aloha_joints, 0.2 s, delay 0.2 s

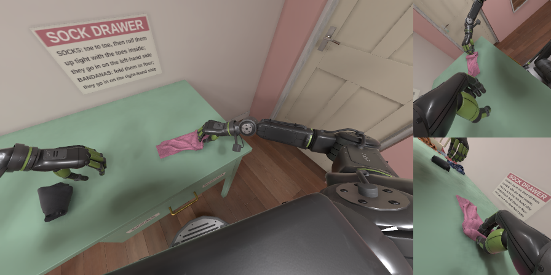R joints 43 59 -65 108 89 -21 -29, 467 -128 204, 23 35 -91, 50 76 42, 2, tips 17 42 122, 21 59 126, 5 58 125, -13 53 122, -27 53 110. L joints 29 68 -22 114 102 -79 -47, 377 274 296, 1 0 -100, -19 98 -1, 31, tips 15 -24 124, 21 -70 125, 4 -70 125, -12 -70 122, -28 -73 109. Torso joints 399. Base. Head -18 52. Camera 93 -23 723, 58 -19 -79, -31 -95 0
[0.503, 1.187, -0.379, 1.987, 1.784, -1.382, -0.812, 0.33, 0.015, -0.024, 0.124, 0.021, -0.070, 0.125, 0.004, -0.070, 0.125, -0.012, -0.070, 0.122, -0.028, -0.073, 0.109, 0.745, 1.022, -1.142, 1.883, 1.545, -0.372, -0.510, 0.02, 0.017, 0.042, 0.122, 0.021, 0.059, 0.126, 0.005, 0.058, 0.125, -0.013, 0.053, 0.122, -0.027, 0.053, 0.110, 0.399, 0.000, 0.000, 0.000, -0.313, 0.909]

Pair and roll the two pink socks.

[0.503, 1.187, -0.379, 1.987, 1.785, -1.382, -0.812, 0.33, 0.015, -0.023, 0.124, 0.021, -0.070, 0.125, 0.004, -0.070, 0.125, -0.012, -0.070, 0.122, -0.028, -0.073, 0.109, 0.907, 0.956, -1.176, 1.892, 1.355, -0.654, -0.236, 0.00, 0.019, 0.068, 0.109, 0.020, 0.038, 0.117, 0.004, 0.048, 0.120, -0.013, 0.051, 0.121, -0.027, 0.053, 0.110, 0.399, 0.000, 0.000, 0.000, -0.312, 0.909]
